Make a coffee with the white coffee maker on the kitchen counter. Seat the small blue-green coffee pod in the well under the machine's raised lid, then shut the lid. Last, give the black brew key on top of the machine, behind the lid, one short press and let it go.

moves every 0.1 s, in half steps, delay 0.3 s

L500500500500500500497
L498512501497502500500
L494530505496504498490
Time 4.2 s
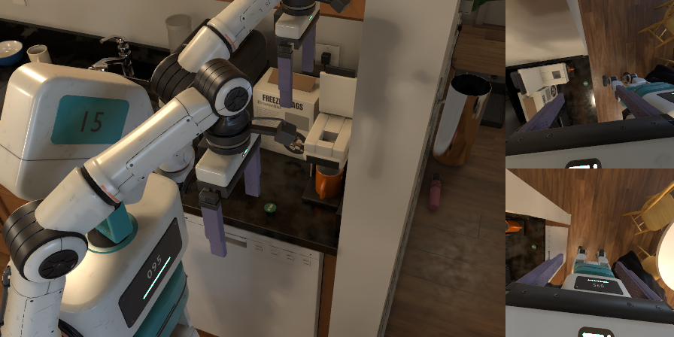C543 R483664389500600500461500408128e425627352 L515657474500600500461500408128e461625435

L491556511492506496500
L486578514488508495492
L486592517487510490500e486502483
L484598518488510489491e505510472
L484600518488510489500e522514471
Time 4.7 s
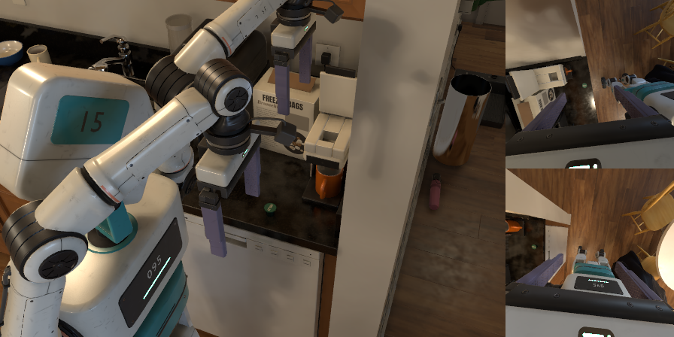C543 R483664388500600500461500408128e425627352 L513666476502600495457496410110e459625434

L484600518490512488491e535516476
L484600518491512486500e543518482
L484600521493510485492e550518492
L484600521496510485500e558520501
L484598521496508485492e549512519
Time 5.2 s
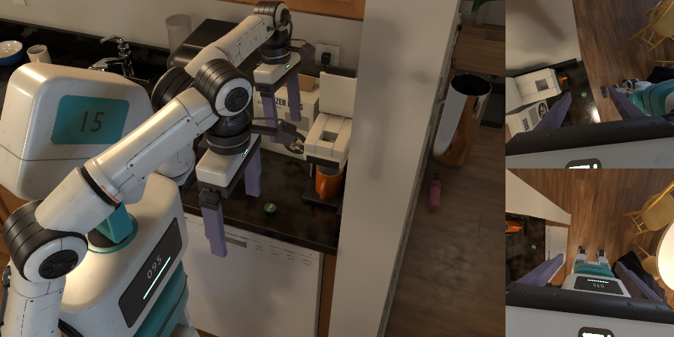C543 R483664389500600500461500408128e425627352 L509693481512598482447491415092e462628428

L484598521497508487500e529498541
L484600521497508487492e525492558
L484600521497506487500e529496569
L484600521498506488494e534500581
L484600521499506490500e534506594
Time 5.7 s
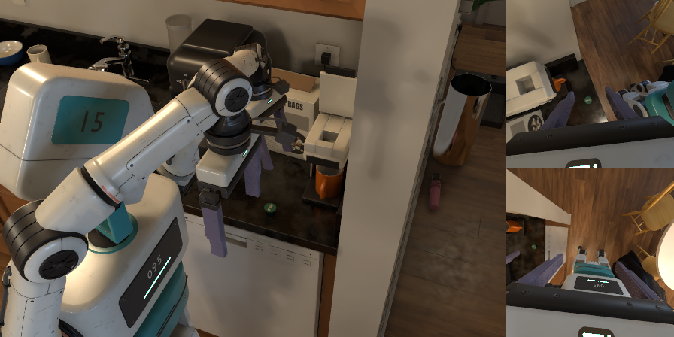C543 R483664388500600500461500408128e425627352 L505721486524594475439494421068e474630433

L481600521499504490495e547522599
L481596521499504493500e548534601
L484590521501504494500e529536603
L487572516499502496500
L491548511
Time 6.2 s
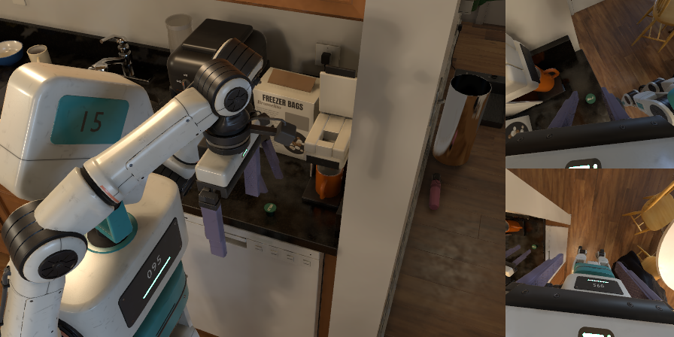C543 R483664389500600501461501408128e425627352 L500749492532590471435499424057e484632458

L494526505502500499500
L497508503502500499497
hold
L500498500500500500497
L500500500500500500497
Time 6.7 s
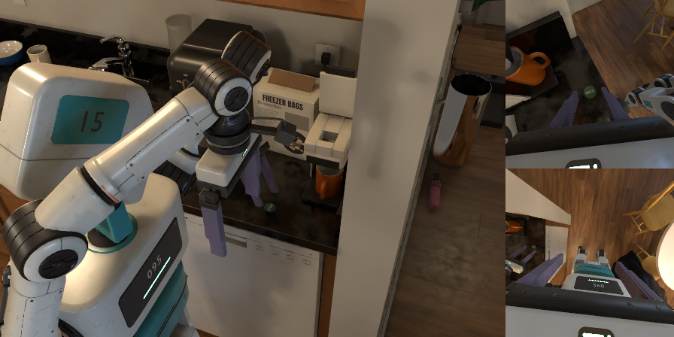C543 R483664389500600500461500408128e425627352 L497764495534589470434500425057e489640479

hold
hold
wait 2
L505510496
L509520492
L511526491
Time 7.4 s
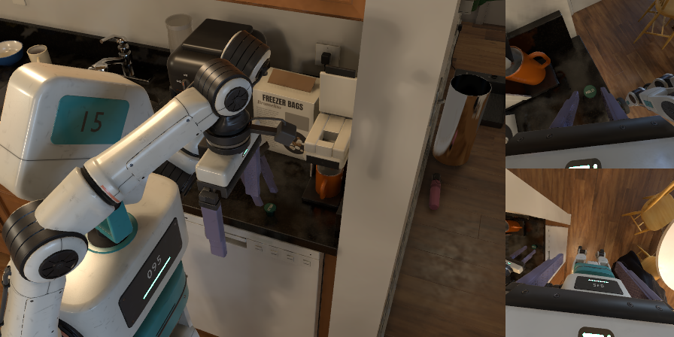C543 R483664389500600500461500408128e425627352 L497764495534589470434500425054e488640479

L511528491
L509524492
L506518495
L503510497
hold
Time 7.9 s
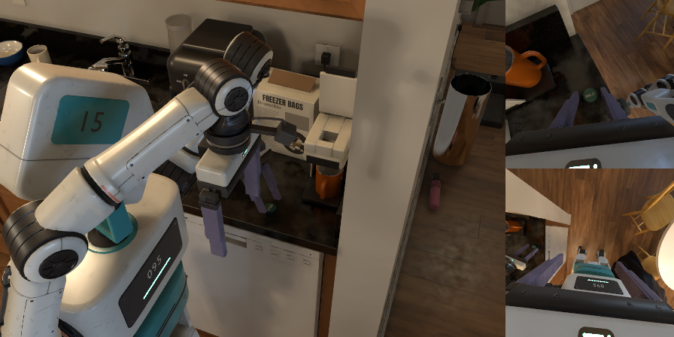C543 R483664389500600500461500408128e425627352 L499770493534589470434500425054e490642482

hold
L500500500500500500478
hold
hold
hold
hold
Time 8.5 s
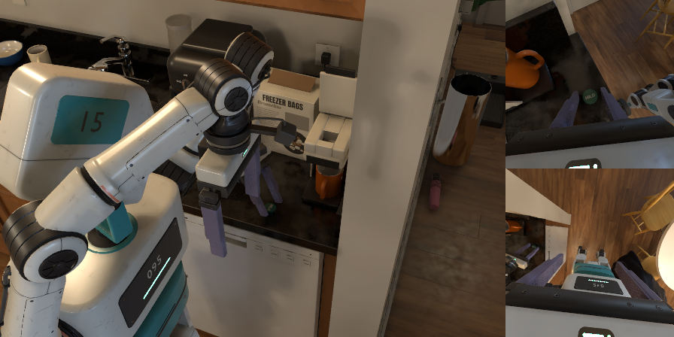C543 R483664388500600500461500408128e425627352 L500772493534589470434500425054e490643484

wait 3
L508482494500496500500
L515462487500490500500
L525440479500482500500
L532422473500478500500e472450395
L536410475500474500500e463454375
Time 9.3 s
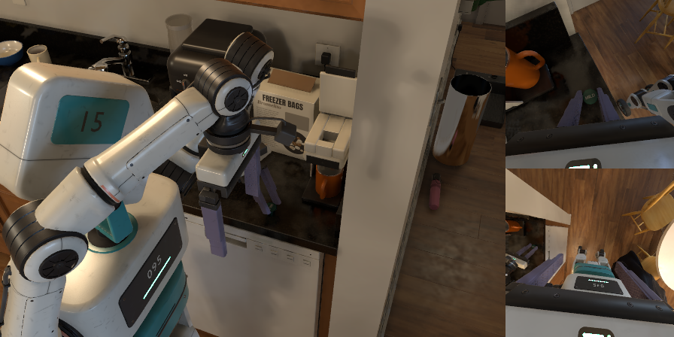C543 R483664389500600500461500408128e425627352 L501769492535589471436500423036e489640479

L537404479499472498500e461468369
L539404488497472500500e461482376
L540404495497470500500e462498386
L542404507499468498500e469508401
L544406515500466500500e477514420
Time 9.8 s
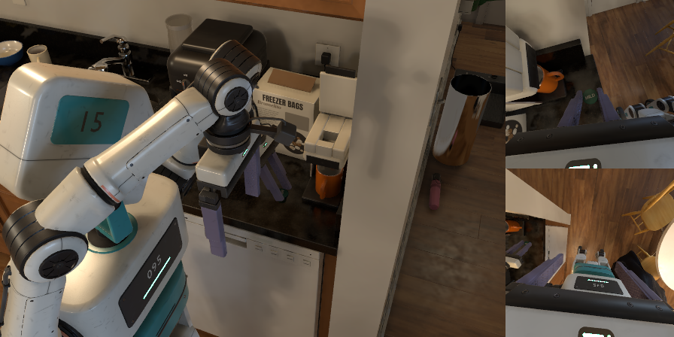C543 R483664388500600500461500408128e425627352 L509748486541589479453501412036e482631452

L545412525500464500500e491516445
L544422534499464498500e505516465
L546434542499464498500e516516484
L547446550500464500500e526516497
L548460554500464500500e534516506
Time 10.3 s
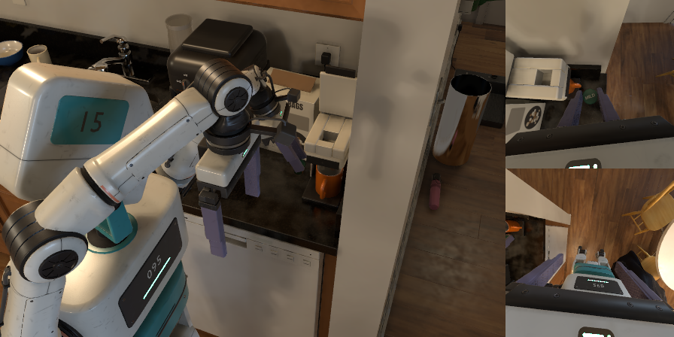C543 R483664388500600500461500408128e425627352 L521723489545589493483501401036e475633426

L547472557500464497500e540518513
L547486562500464497500e544520518
L546494561502466499500e545522522
L535500549502472499500e538520518
L525502533502480499500e526514512
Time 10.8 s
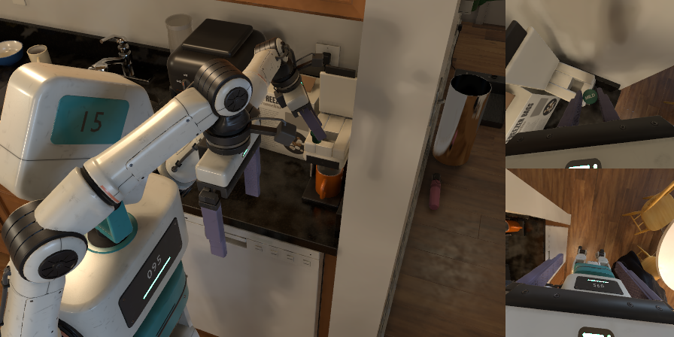C543 R483664388500600500461500408128e425627352 L533709502545589508517500401036e483638425

L514502517e512508508
L504500505500498500500
hold
hold
hold
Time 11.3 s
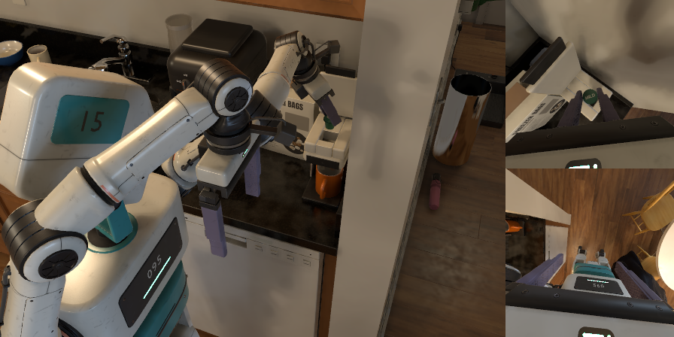C543 R483664389500600500461500408128e425627352 L542709513542589518538500408036e492642430

L500516500
L500530500
L500540500
L500540500
L499534498
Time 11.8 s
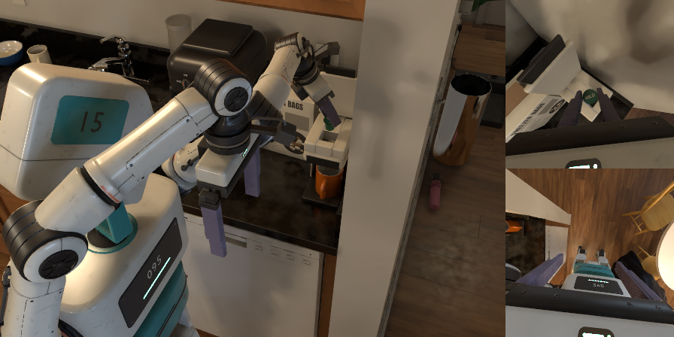C543 R483664388500600500461500408128e425627352 L542712513542589517538500408036e492643430

L500526500
L500522500
L500518500
L500510500
hold
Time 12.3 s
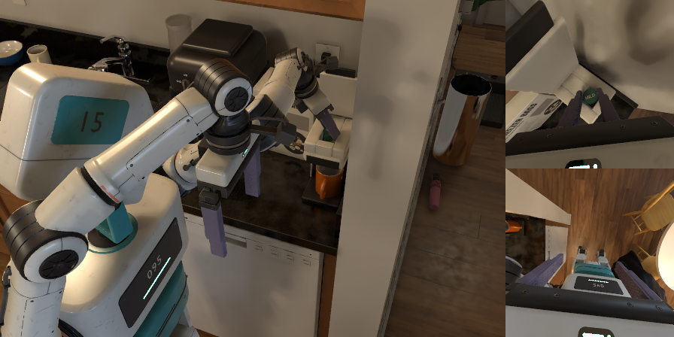C543 R483664388500600500461500408128e425627352 L542720513542589517538500408036e495645430

hold
L500500500500500500511
hold
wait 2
L500496500
L501480502502500499500
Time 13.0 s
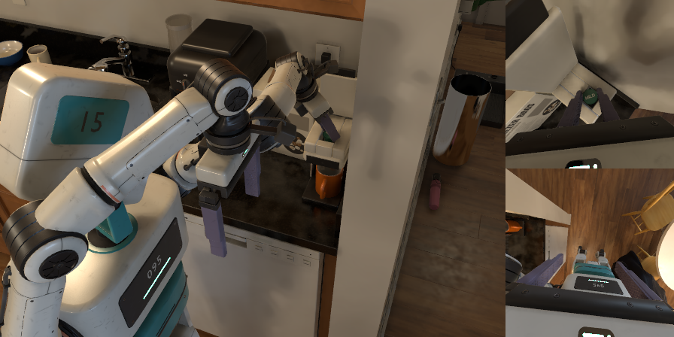C543 R483664389500600500461500408128e425627352 L542722513542589517538500408036e495646431

L503458503502500496490e482484497
L504432507502500493500
L502410514504500489477
L501400520504500489500
L502396522504502489488
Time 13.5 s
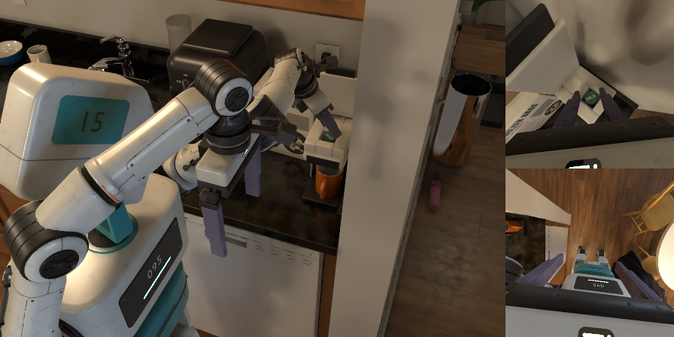C543 R483664389500600500461500408128e425627352 L542717514543588518538500408047e493644430

L501396523505502488500e470472517
L502398524505500488488e470472520
L508406535505500488500
L514420548505502488500
L524452563502502490500
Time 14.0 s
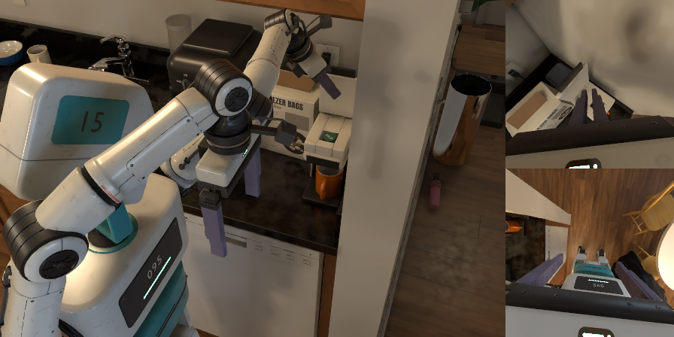C543 R483664389500600500461500408128e425627352 L543687520553582522538500407002e485636434

L529484572502500493500
L527518563503500495500
L521540547
L513544525e508504519
L505536512
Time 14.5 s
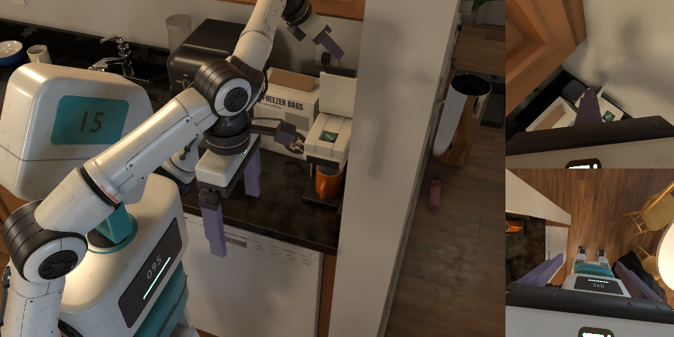C543 R483664389500600501461501408128e425627352 L547673533559577523537500407000e485634446

L501520504
hold
hold
hold
L493502485
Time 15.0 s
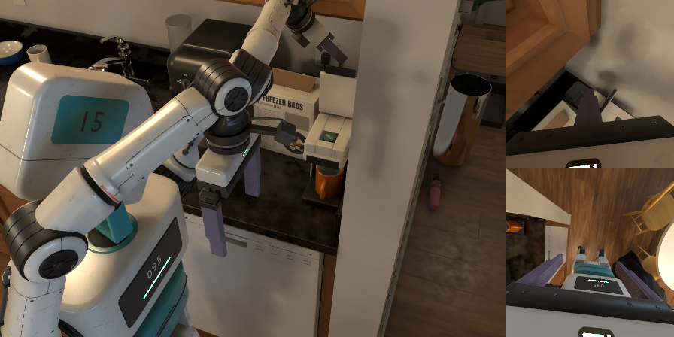C543 R483664389500600500461500408128e425627352 L550682540561576524537500407000e488635452

L486506468
L481508456
L479510450500500500500
L475516442
L474522438
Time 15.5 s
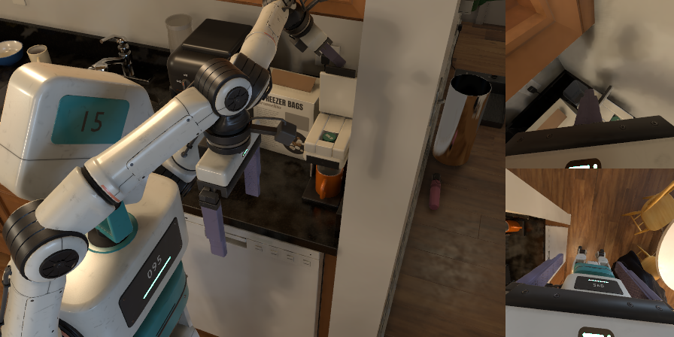C543 R483664389500600500461500408128e425627352 L548683536561575524537500407000e487634448

L474532438e476504440
L476540440
L475550445
L479558453
L484562462e486506470
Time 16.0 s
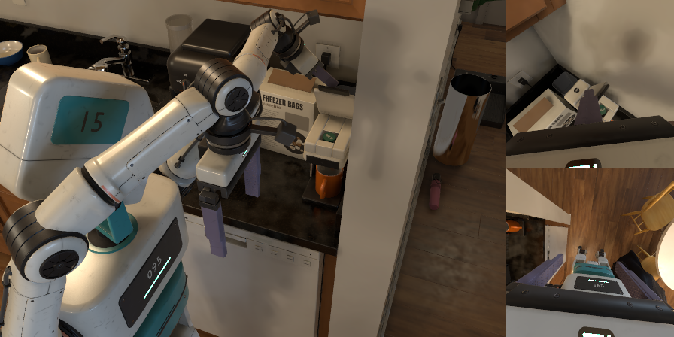C543 R483664388500600500461500408128e425627352 L541689520561575525537500407000e482635432

L487562469e484500484
L490558479e492498494
L494550487e494496502
L498540491e498496507
L499532496
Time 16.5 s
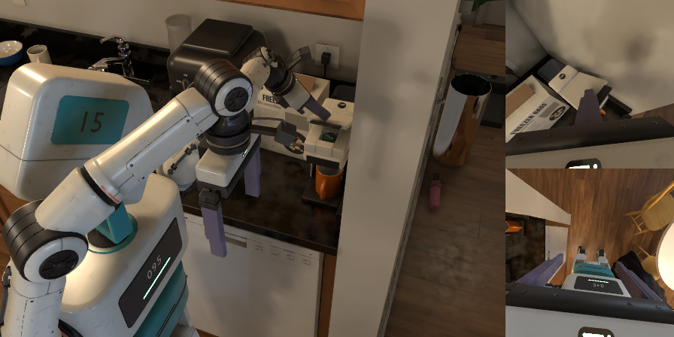C543 R483664388500600500461500408128e425627352 L537705509561575525537500407000e478637421

L499528498
L499524498
L499520498
L500516500
L500510500
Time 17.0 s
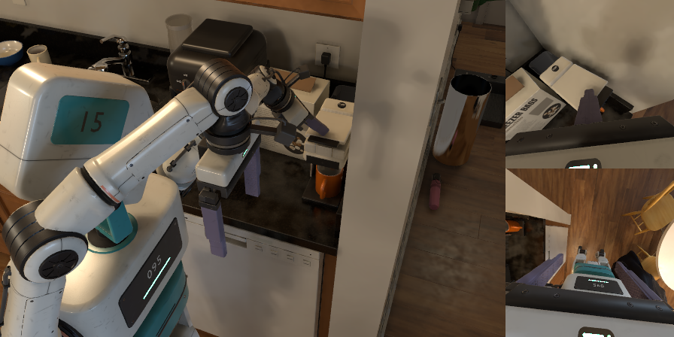C543 R483664389500600500461500408128e425627352 L536716507561575524537500407000e479637422

hold
hold
hold
L505482509
L511466522
L522458542496500498500
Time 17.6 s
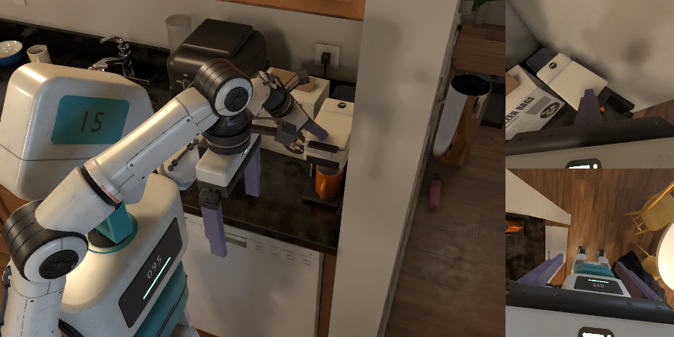C543 R483664388500600500461500408128e425627352 L536718507561576524537500407000e480637423

L534458560495500497500e517482564
L544472578492500496500e526484588
L549488587491500495500e535494601
L550498588491500495500e536504605
L549500584491500495500e531512599
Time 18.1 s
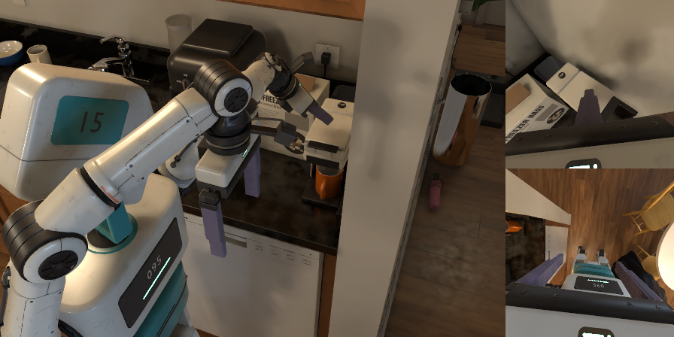C543 R483664388500600501461501408128e425627352 L541710515562576523537498407000e482635431

L541512568492500494500e524516582
L529524547495498497500e517516561
L516532523e511512535
L505534506500500497500e507508515
L500526500e505504506
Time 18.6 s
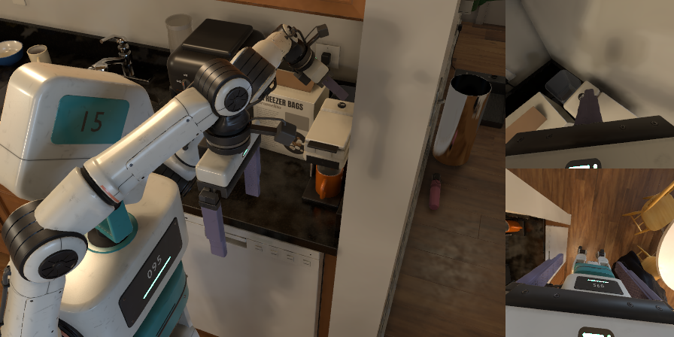C543 R483664389500600500461501408128e425627352 L553709538564575515536487408000e491637458

L500518500e503502503
L500514500
L500512500
L500508500
L500504500
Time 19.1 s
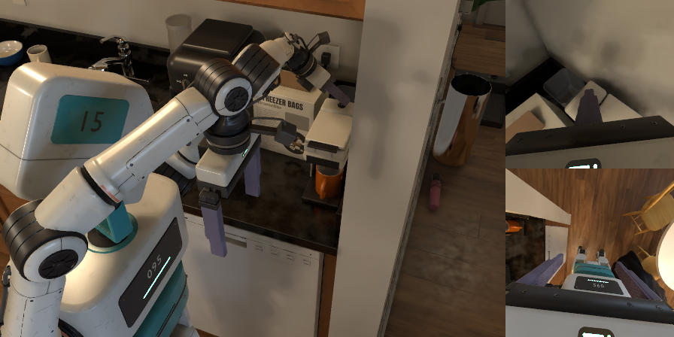C543 R483664389500600500461500408128e425627352 L555717541565575514536486408000e493639464

L500492500
L500478500
L500472500
L500474500
L500486500
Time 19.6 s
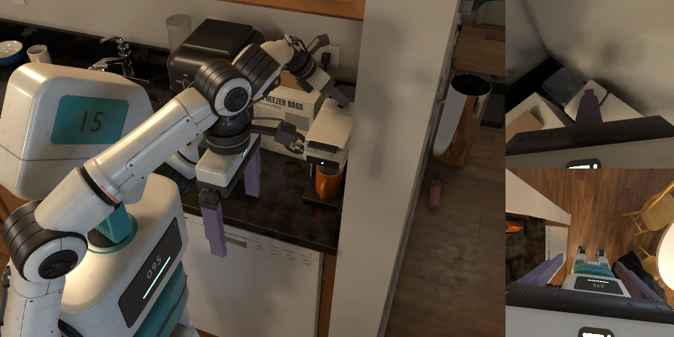C543 R483664389500600500461500408128e425627352 L555717541565574514536486408000e493639464

L500496500
hold
hold
L499498498500500500512
L494486492
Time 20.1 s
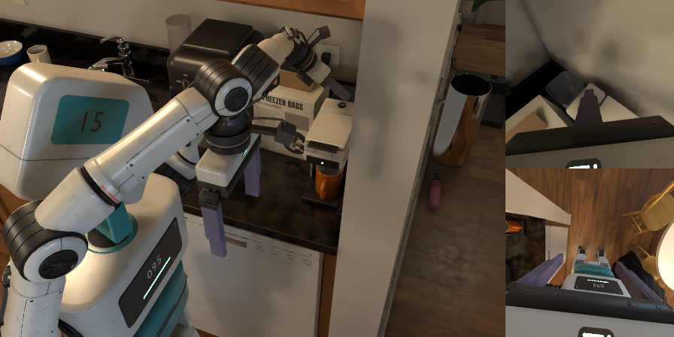C543 R483664389500600500461500408128e425627352 L555712541565575514536486408000e492638462

L486470486500500500537
L474456475501500502500
L466448469504500502540
L459450464505500503540
L455458462505500503540e468482443
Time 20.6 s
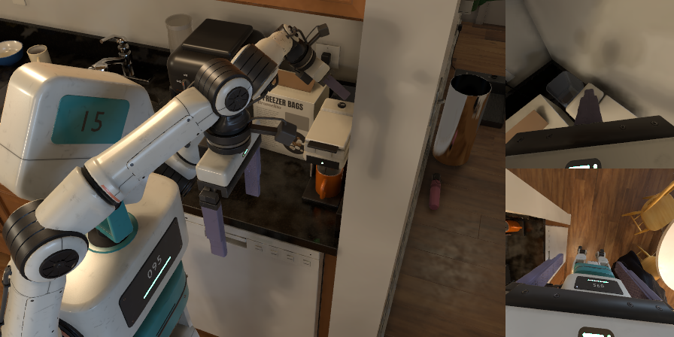C543 R483664389500600500461500408128e425627352 L554709539565575514536486408001e491637460

L454464463508500504529e465486443
L454466463508500504535e468492440
L455466462508500504500e471496441
L455470465509500505517e471498443
L464476473e477500457
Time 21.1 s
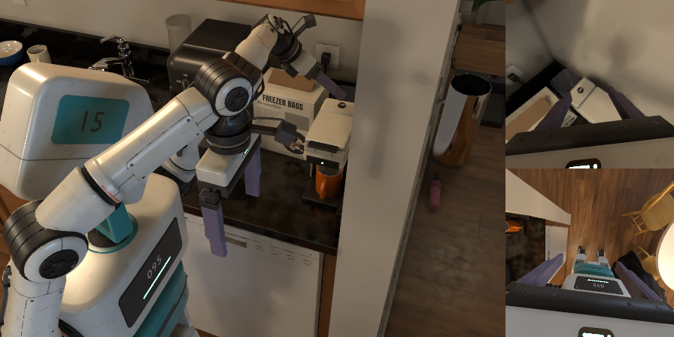C543 R483664389500600500461500408128e425627352 L542697529563575519537492407090e483632445

L476484481503500503500
L488494492
hold
hold
hold
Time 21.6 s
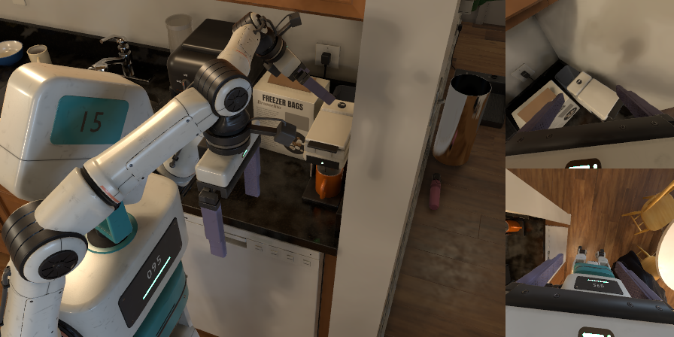C543 R483664388500600500461500408128e425627352 L532689521561575525537500407128e476632431

hold
L502500499
hold
hold
hold
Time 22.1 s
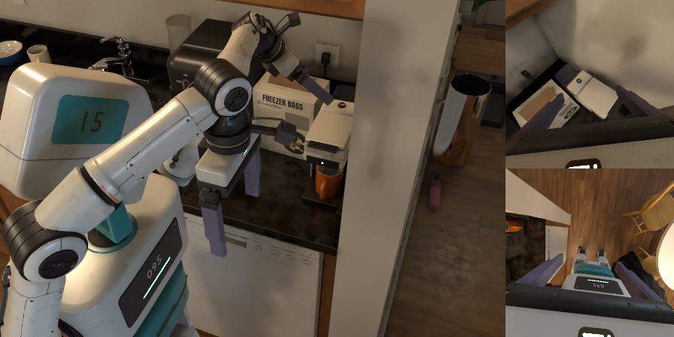C543 R483664388500600500461500408128e425627352 L531689521561576524537500407128e476632431

hold
hold
hold
hold
hold
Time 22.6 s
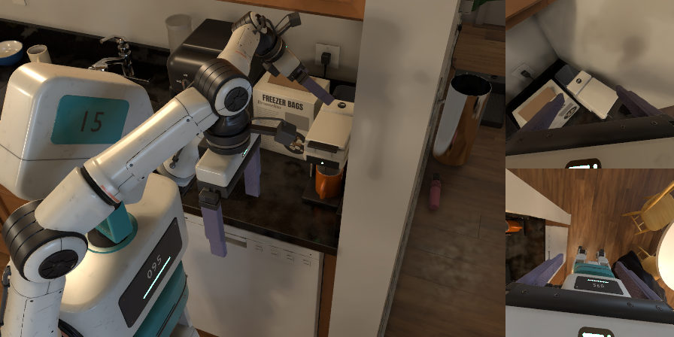C543 R483664388500600500461500408128e425627352 L532689521561576524537500407128e476632431

hold
hold
hold
hold
hold
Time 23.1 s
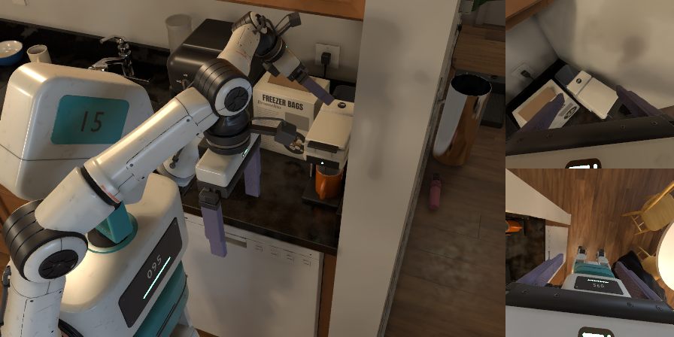C543 R483664389500600500461500408128e425627352 L532689521561576524537500407128e476632431

hold
hold
hold
hold
hold
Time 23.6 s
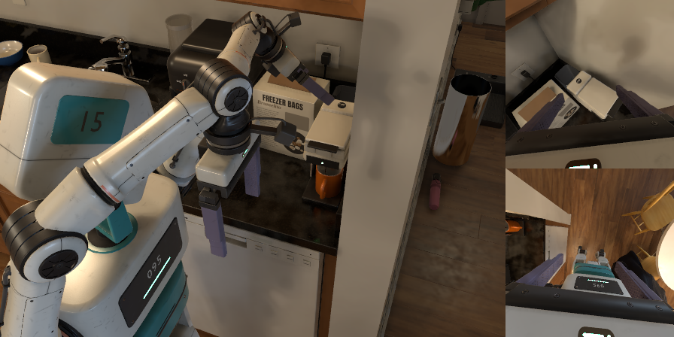C543 R483664389500600500461500408128e425627352 L532689521561576524537500407128e476632431

done
